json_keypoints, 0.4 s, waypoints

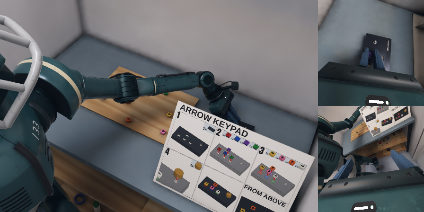R 343 -205 1179, -5 83 -55, 92 -17 -35, 110. L 535 615 844, 71 -12 -70, -17 -98 -1, 14. Base. Camera 491 -307 1852, -19 65 -73, 95 30 2
{"right": {"points": [349.7, -305.0, 1245.1, 283.2, -194.0, 1201.9, 403.2, -215.7, 1156.9]}, "left": {"points": [449.8, 629.3, 927.5, 531.6, 598.1, 843.6, 537.6, 632.0, 843.9]}, "base": [0.0, 0.0, 0.000]}

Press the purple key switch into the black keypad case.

{"right": {"points": [350.2, -304.5, 1245.1, 283.7, -193.5, 1201.9, 403.7, -215.2, 1156.8]}, "left": {"points": [449.4, 629.3, 926.6, 529.3, 590.0, 842.3, 538.3, 640.3, 842.7]}, "base": [-0.2, 0.2, 0.001]}
